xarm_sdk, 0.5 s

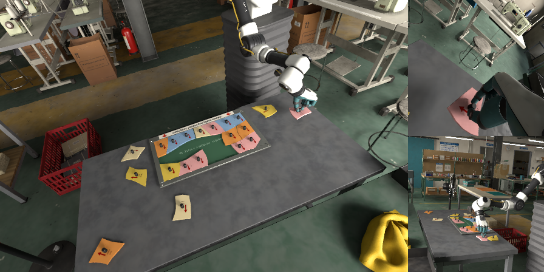R 530 -183 71, 0 0 -100, 18 98 0, 3, tips 15 33 124, 16 57 125, 7 44 66, -10 41 59, -21 40 54. Base. Camera 1005 -873 737, -64 26 -72, 49 86 -13
arm.set_servo_cartesian([529.9, -183.0, 70.8, 179.8, 0.1, 169.9])
arm.set_gripper_position(23)
arm.move_thumb(15.2, 32.8, 124.0)
arm.move_index(16.0, 56.5, 125.3)
arm.move_middle(6.5, 44.2, 65.8)
arm.move_ring(-9.6, 40.6, 58.7)
arm.move_little(-21.4, 40.0, 53.8)
base.move(0.0, 0.0, 0.0)

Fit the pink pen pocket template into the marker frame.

arm.set_servo_cartesian([530.0, -181.2, 71.6, 179.9, 0.2, 169.9])
arm.set_gripper_position(0)
arm.move_thumb(16.0, 39.6, 122.2)
arm.move_index(17.1, 50.7, 123.2)
arm.move_middle(6.5, 44.1, 65.5)
arm.move_ring(-10.1, 41.5, 58.2)
arm.move_little(-21.4, 40.8, 52.9)
base.move(6.4, -49.5, -2.2)
